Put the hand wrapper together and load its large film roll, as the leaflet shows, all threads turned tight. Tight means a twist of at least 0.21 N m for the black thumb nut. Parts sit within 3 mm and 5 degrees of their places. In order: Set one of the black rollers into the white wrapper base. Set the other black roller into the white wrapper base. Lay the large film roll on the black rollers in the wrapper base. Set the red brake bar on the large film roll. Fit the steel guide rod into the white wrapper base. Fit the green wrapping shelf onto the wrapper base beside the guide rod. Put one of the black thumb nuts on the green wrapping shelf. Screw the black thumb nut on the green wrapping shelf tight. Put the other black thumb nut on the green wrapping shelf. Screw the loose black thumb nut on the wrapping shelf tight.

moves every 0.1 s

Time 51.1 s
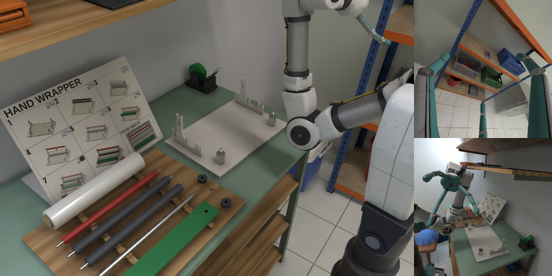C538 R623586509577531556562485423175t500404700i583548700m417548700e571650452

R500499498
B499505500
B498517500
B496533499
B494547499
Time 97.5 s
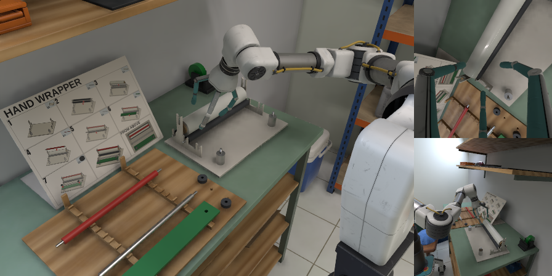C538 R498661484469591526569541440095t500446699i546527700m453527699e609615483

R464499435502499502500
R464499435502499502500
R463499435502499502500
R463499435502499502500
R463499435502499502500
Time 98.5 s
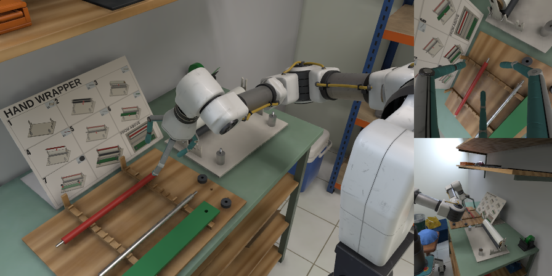C538 R469661433463588530568548444095t500446699i546527700m453527699e566622467

R464499435502499502500e449504460
R463501436502499503500
R462505439502499503500
R462515451502499503500
R463525466502499502500
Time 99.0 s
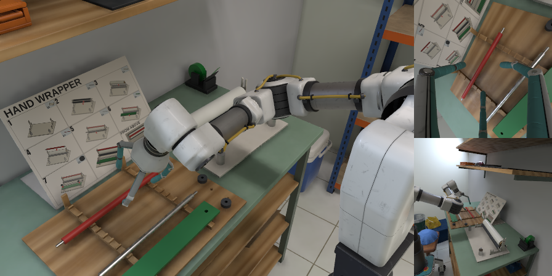C538 R453664410460586532567551446095t500446699i546527700m453527699e546623450

R469531485
R477531497501499502500
R486523503
R493514502
R497506501
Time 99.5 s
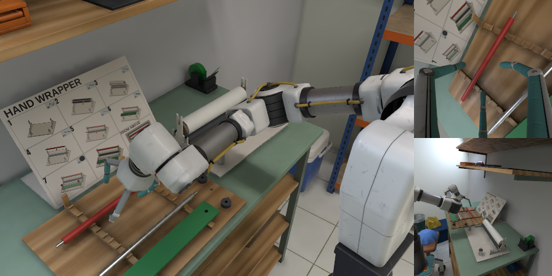C538 R445674409459585533566553447095t500446699i546527700m453527699e543626445

R499502500500500500500
hold
R500499499
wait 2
R496507502t500506500i495497500m505497500
R492515506t500511500i491494500m510494500
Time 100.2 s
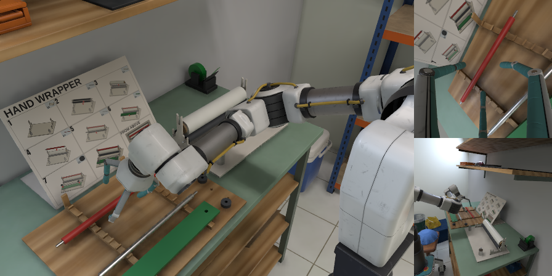C538 R445675409459585533566553447093t500447699i546526700m454527699e543626445

R488523509t500512500i490494500m510494500
R486525511t500512500i490494500m510494500
R487524510t500502500i497498500m503498500
R489520508t500509499i488493498m512493498
R493514505t500504500i496498500m503498500
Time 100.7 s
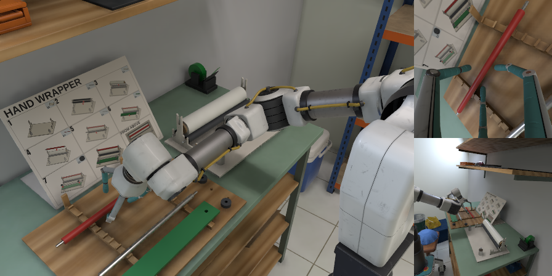C538 R440684414459585533567553447062t500462699i532518699m468519699e543628443

R496508503t500506499i493497499m506496499
R498503501t500500501i502501501m498501501
R499501500
hold
hold
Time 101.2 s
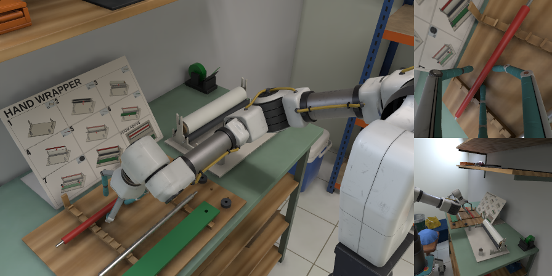C538 R439686415459585533566553447055t500466700i530517700m470517699e544628443

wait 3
R500499499
hold
hold
Rt500504502i492496500m508496500
Rt500514497
Rt500514497i493496500m507496500
Rt500514497i495497500
Rt500511498i494496499m503497500
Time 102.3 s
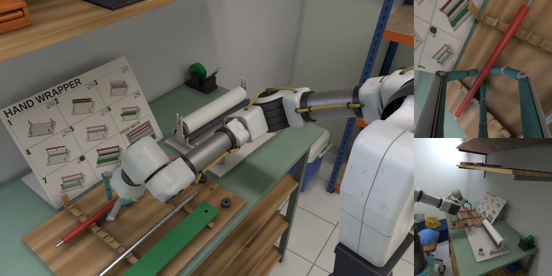C538 R439686415459585533566553447033t500483697i522513700m477513700e544628443

Rt500511497i493495498m505496500
Rt500512496i493494497m506495499
Rt500513495i494494497
Rt500513495i495493497m506493497
Ri496492497m506492497
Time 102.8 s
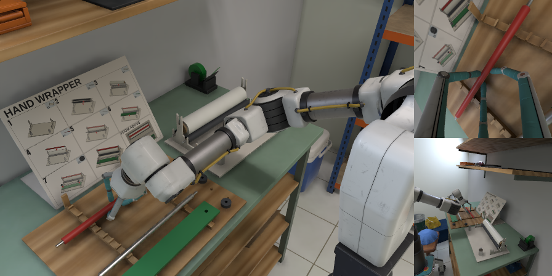C538 R439686415459585533566553447029t500488695i521514699m479514700e544628443

R501500499
hold
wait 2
R501492499
R501483499
R501470499
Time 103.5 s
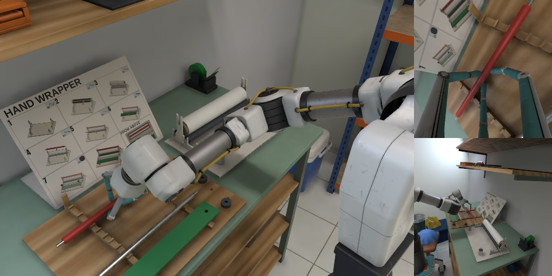C538 R439685415459585533567553447029t500489695i521514699m479514700e544628443

R501459500500501500500
R504448504499501499500
R507440511498501498500
R515439521498501497500
R522443532497501496500
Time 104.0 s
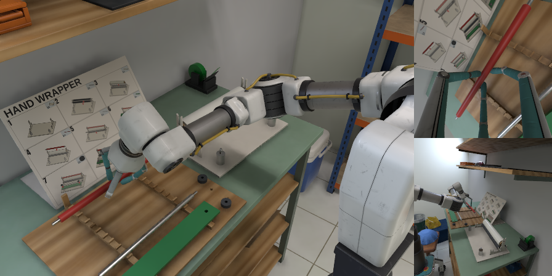C538 R441666418460586532567551445029t500489695i521514699m479514700e542620448

R530454543497501495500
R535465550496501495500
R538477556496501495500
R540486558496501494500
R541492560496501494500e544500534
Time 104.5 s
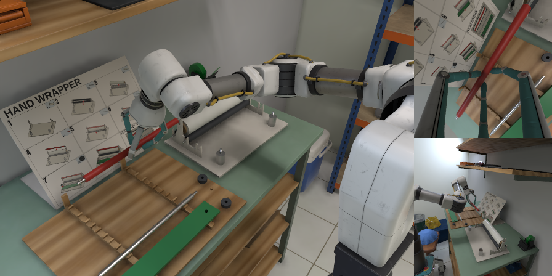C538 R455653438467590528569543442029t500489695i521514699m479514700e554614463

R541496560496501494500
R541497560495501495500
R541498560496501495500
R541497559496501495500
R541498559496501494500
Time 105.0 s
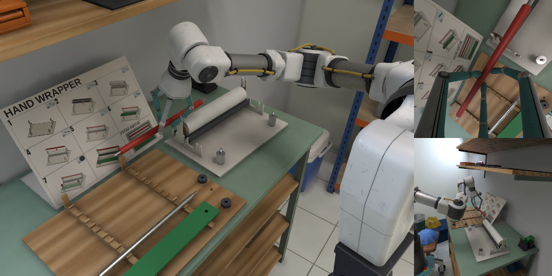C538 R472652462474594522571535439029t500489695i521514699m479514700e573613475

R540497559496501494500
R540497560496502494500
R541497560496501495500
R541497560496501495500
R541498560496501495500
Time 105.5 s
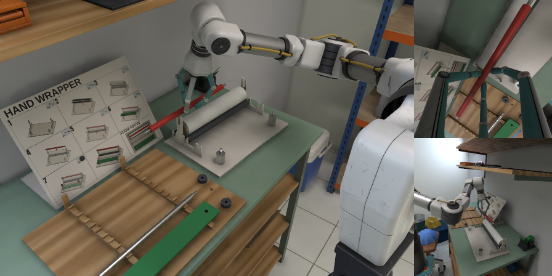C538 R488652487481597517573525436029t500489695i521514699m479514700e589610482

R540498559496501495500
R538498555496501495500
R535497550497501495500
R529497542497501496500
R523497533498501497500
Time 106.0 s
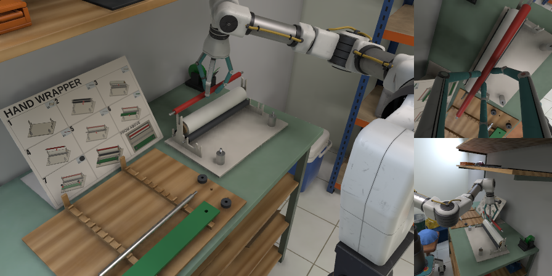C538 R503652509488599511573517434029t500489695i521514699m479514700e599606485

R516498521
R509498512
hold
hold
hold
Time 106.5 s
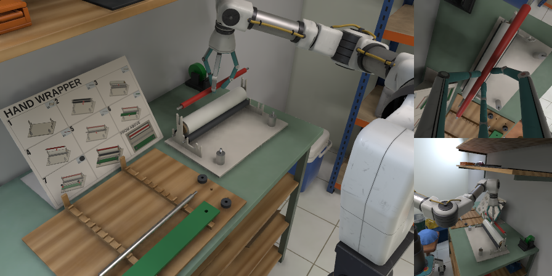C538 R507652515489599510573515433029t500489695i521514699m479514700e601605485

hold
hold
hold
hold
R500497497
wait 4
R499504500499500500500
R498511500498500500500
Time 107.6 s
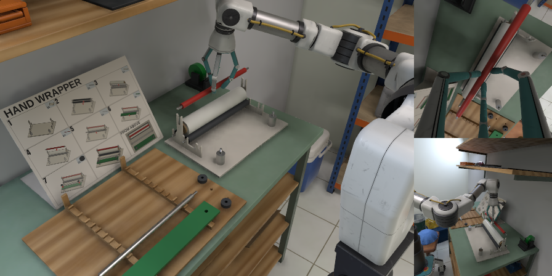C538 R507652515489599510573515433029t500489695i521514699m479514700e601605485

R498518500
R499522500498500501500
R500521499
R500520499
R500517498
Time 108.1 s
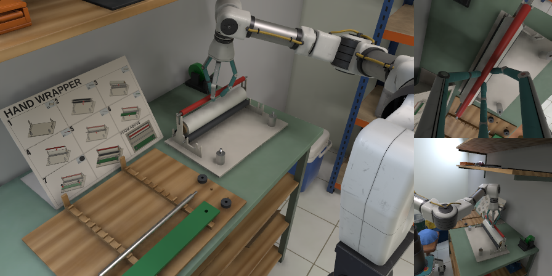C538 R507661515489599507573513433029t500489695i521514699m479514700e601609484

R500515498
R500511498
R501507498
hold
hold
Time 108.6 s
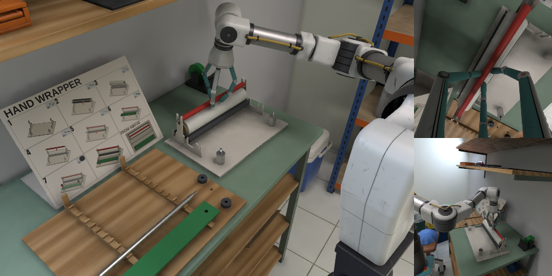C538 R507666515488599507573514433028t500488695i521514699m479514700e602611484

R500499498
hold
hold
R500499498501500500500t500506498i500499500m500499500
Rt500499500i499500500m500499500
R501499498502500501500i501500500m499500500
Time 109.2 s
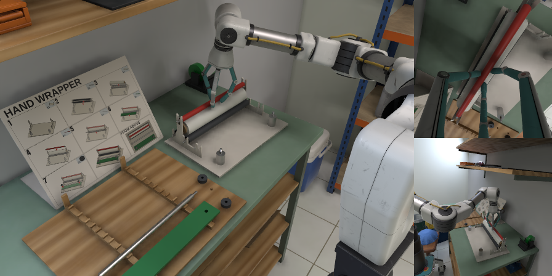C538 R507666515488599508573514433031t500487696i521515699m479515700e602611484

R501497498t500498500i502500500m499500500
R502492498t500498500m498501500
R502484497501500501500t500498500i503501500m497501500
R502474491t500487502i508503500m493503500
R500469483501500501500t500480503i512506500m489505500
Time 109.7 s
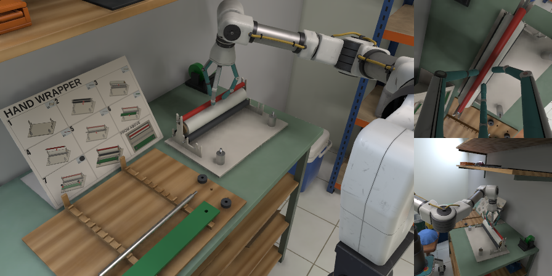C538 R507661514487599510573516433045t500477697i528517699m473517700e604610484

R496474466501500502500t500482503i509504501m492503500
R491483451502500502500t500490501i503501500
R487492438503499502500t500496501
R485497431503499502500
R484499428503499503500t500499500
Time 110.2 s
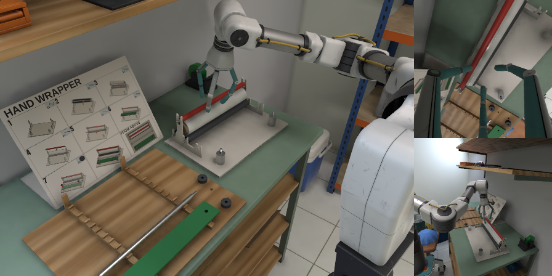C538 R503656494484598513573521434064t500462700i533520699m467520700e603611484

R484499428502499503500t500499500
R484500427502499503500
R484500427502499503500e479502496
R483499427503499503500e475495497
R484499428503499503500e472487498
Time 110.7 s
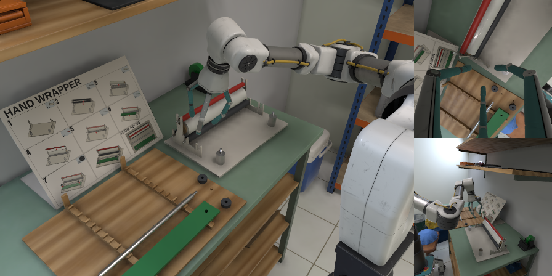C538 R496656465479596517572527436064t500462699i533519699m467519700e595613482

R484500427503499502500e467487496
R484500427502499503500e464483495
R484500427502499503500e460483492
R484499428502499503500e456479489
R485499428502499503500e452478485
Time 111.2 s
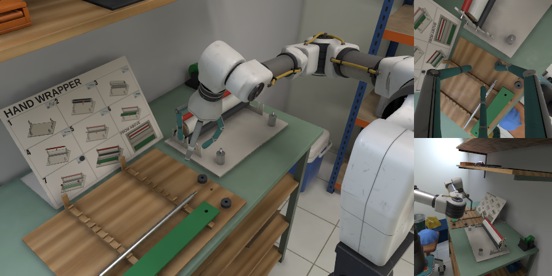C538 R489656437475595520572532438064t500462699i533519699m467519700e578607479

R484499428503499503500e448474481
R485500428e447476477
R484500428503499502500e445473472
R484500428503499503500e445473467
R484501428503498503500e446481461
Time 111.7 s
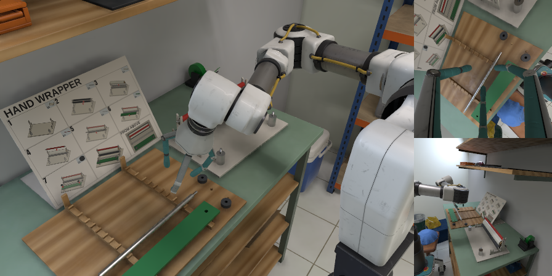C538 R483656409471593524571538441064t500462699i533519699m467519700e556596468

R482507430503498503500
R480515434502499503500e452495453
R478527450502499503500e463494461
R477537468502499503500e475501471
R481540487
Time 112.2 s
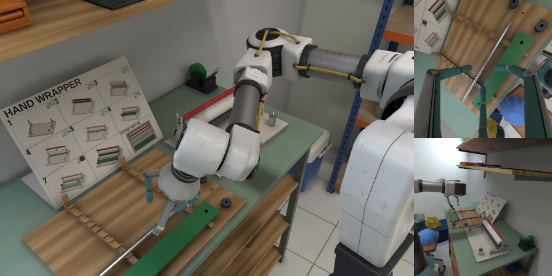C538 R474665388468591527571542443064t500462699i533519699m467519700e538593451

R485537499
R490526503
R494515502
hold
hold
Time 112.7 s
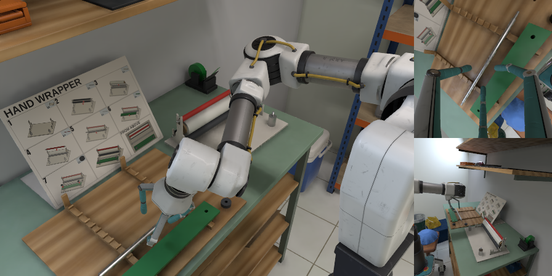C538 R471674389467590527571543443064t500462699i533519699m467519700e537597449

R500500499
hold
hold
hold
R500499499501500500500
R500500500
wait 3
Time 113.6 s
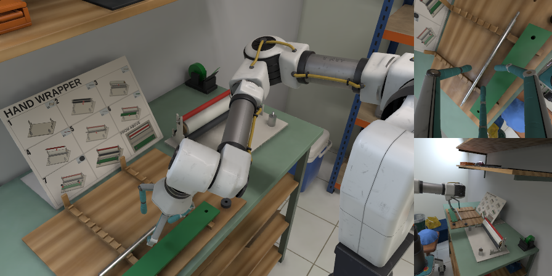C538 R471674389467590528571543444064t500462699i533519699m467519700e537597449

R497507501499500500500
R493516504
R490524507499500499500
R489527508499500499500
R490525507498500499500
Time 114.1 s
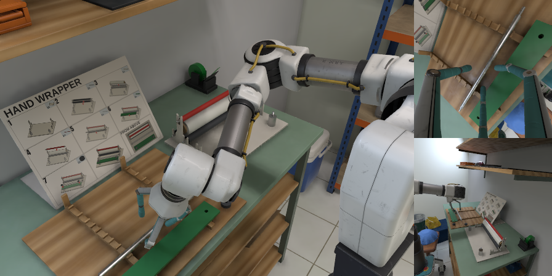C538 R468681391468591527571542443064t500462699i533519699m467519700e537600450

R491521506
R494514503
R496509502
hold
hold
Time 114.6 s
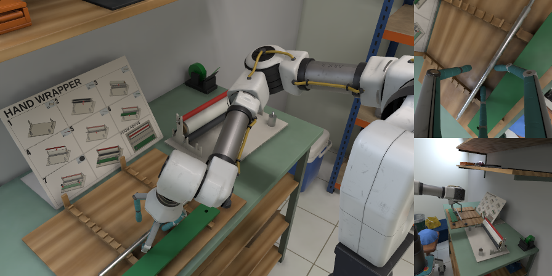C538 R466687393468591525571541443064t500462699i533519699m467519700e538604450

hold
hold
Rt500507502i491495501m510494500
Rt500516497
Rt500516497i491495500m510494499
Rt500515496i492495499m508494499
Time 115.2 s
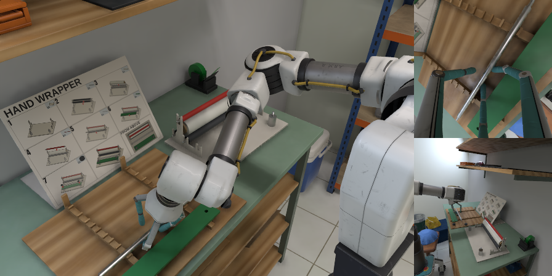C538 R466687393468591525571541443042t500476697i525515700m475515700e538604450

Rt500511498i490493498m510492498
Rt500511499i490491498m510491498
Rt500510498i491491497m509490497
Rt500510498i493491497m507490497
Rt500511497i496492497m503491497
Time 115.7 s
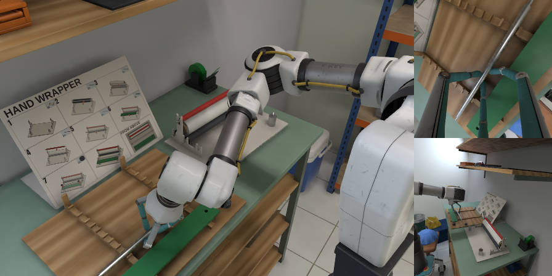C538 R466687393468591525571540443023t500490696i518512699m482511699e538604450

Ri499493498m500492497
hold
hold
hold
hold
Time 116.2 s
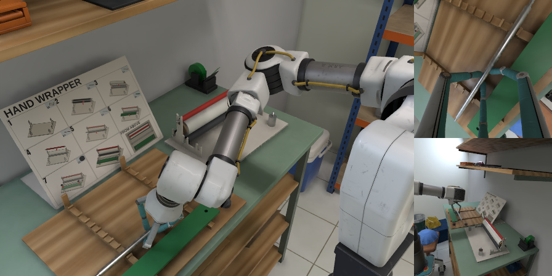C538 R466687393468591525571541443023t500491696i519512699m481512698e538604450

R500491498
R500483499
R500472499i503500501m498501502
R502463502i506500502m496501503
R507453509i508499502
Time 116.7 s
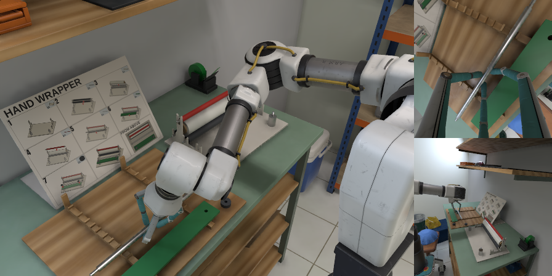C538 R465680393468591525571541443025t500494695i520516700m480516700e538600451

R512449520501500500500i508494500m495495501
R519455534i505490498m497490499
R526466546501501501500i501488497m498489497
R531480555
R533489559501501501500
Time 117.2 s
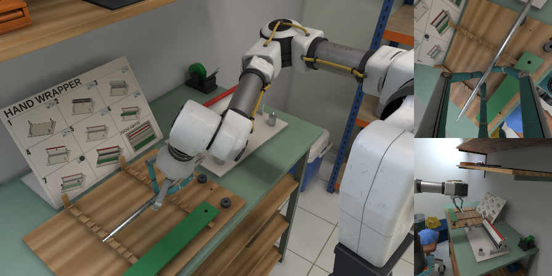C538 R473665407467591526570542443029t500492696i525513700m478514700e549591463

R534495561501501501500
R534497561502501501500
R533497561502502501500
R533498561
R533498561
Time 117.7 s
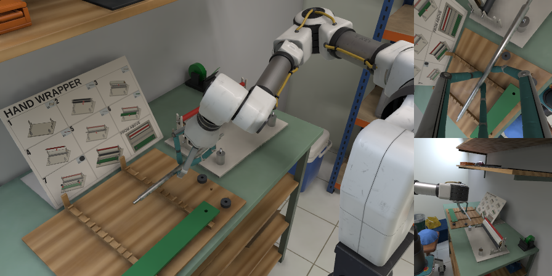C538 R486664433466590528569544442029t500492696i525513700m478514699e572589479

R534498561502501501500
R534498561502501501500
R534498561
R534498560501501501500e570496511
R533498561501502501500e567494507
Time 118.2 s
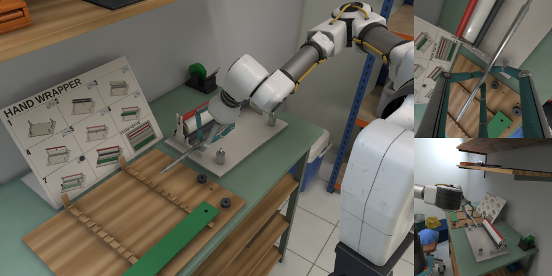C538 R499664458465589529568545442029t500492696i525513700m478514699e599588487

R533498561502502501500
R533498561
R534497561502501501500
R533497560
R531497556501501501500
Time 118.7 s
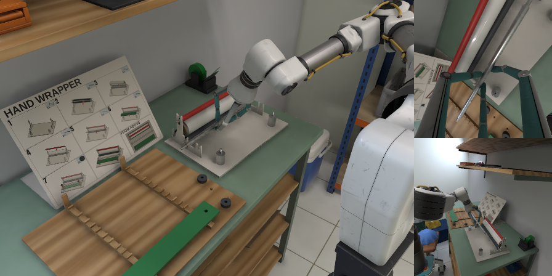C538 R512664484465588531566547441029t500492696i525513700m478514699e624587487

R528498550501501501500
R523500541501501501500
R518502531
R511503519
R505503509
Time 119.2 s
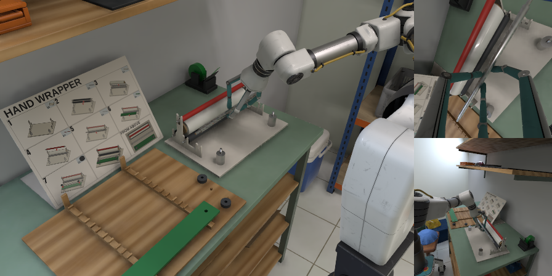C538 R521665500464588532565548441029t500492696i525513700m478514699e637587485

hold
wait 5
R500497497
hold
hold
hold
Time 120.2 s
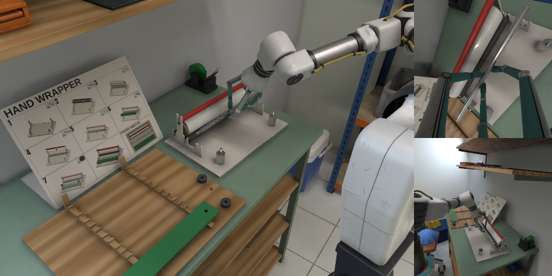C538 R521666501464587533565548441029t500492696i525513700m478514699e637588485

R500505497501501501500
R501513496501502501500e500504500
R501524496500502501500
R501528497
R501529498
